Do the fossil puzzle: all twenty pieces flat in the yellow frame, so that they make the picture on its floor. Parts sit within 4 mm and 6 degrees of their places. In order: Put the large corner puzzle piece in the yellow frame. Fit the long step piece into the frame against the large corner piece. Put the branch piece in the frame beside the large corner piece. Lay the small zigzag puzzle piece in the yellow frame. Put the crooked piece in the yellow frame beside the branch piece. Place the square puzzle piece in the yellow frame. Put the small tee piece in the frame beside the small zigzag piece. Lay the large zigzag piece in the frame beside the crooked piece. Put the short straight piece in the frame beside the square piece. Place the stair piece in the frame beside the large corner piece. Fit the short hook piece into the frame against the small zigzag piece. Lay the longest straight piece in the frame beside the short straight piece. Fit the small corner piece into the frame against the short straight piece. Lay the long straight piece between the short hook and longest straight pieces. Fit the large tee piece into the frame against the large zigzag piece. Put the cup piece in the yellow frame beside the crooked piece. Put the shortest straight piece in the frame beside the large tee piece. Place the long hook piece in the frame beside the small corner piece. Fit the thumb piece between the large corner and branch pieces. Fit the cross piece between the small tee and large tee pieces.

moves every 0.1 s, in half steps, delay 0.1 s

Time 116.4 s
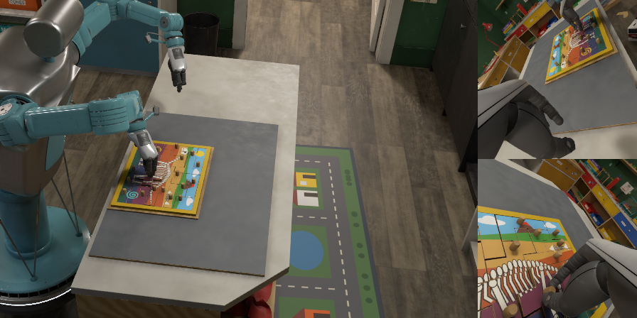C538 R445814621500600500548500412002t515533624i516556625m507544569e427735580 L458798725500600500458500591013t515473625i515434626m506457574e391754788

R500506498
hold
R500506498
hold
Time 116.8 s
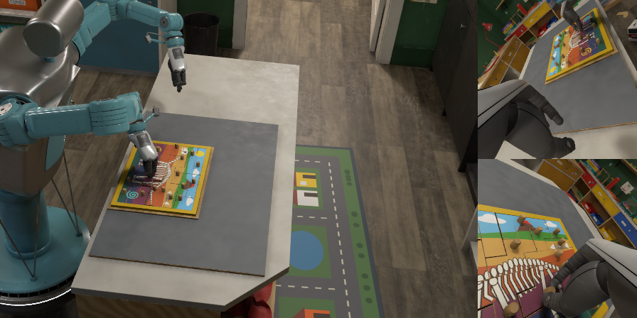C538 R445815621500600500548501412002t515533624i516556625m507544569e427735579 L458798725500600500458500591013t515473625i515434626m506457574e391754788

hold
R500502498t501504499i500498499
Rt500501500i500499500
R500500500t500499500i500501500
